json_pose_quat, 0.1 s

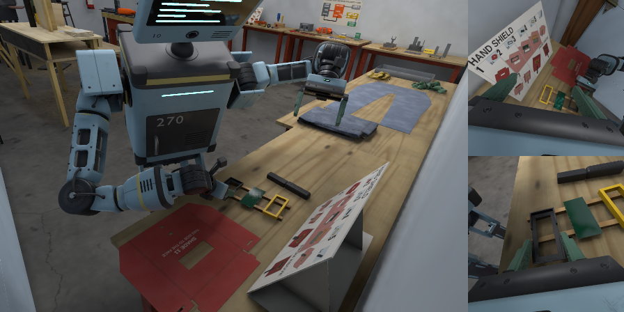R 309 72 860, -38 67 -64, 87 49 -1, 57. L 436 294 1160, 49 -54 -68, -72 -70 3, 110. Base. Camera 991 -276 1468, -75 41 -52, 44 89 7
{"right": {"position": [0.309, 0.072, 0.860], "rotation": [0.367, -0.458, -0.782, -0.211], "gripper": 0.057}, "left": {"position": [0.436, 0.294, 1.160], "rotation": [0.171, 0.846, -0.351, 0.363], "gripper": 0.110}, "base": [0.000, 0.000, 0.000]}

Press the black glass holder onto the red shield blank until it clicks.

{"right": {"position": [0.323, 0.058, 0.885], "rotation": [0.366, -0.462, -0.780, -0.212], "gripper": 0.047}}
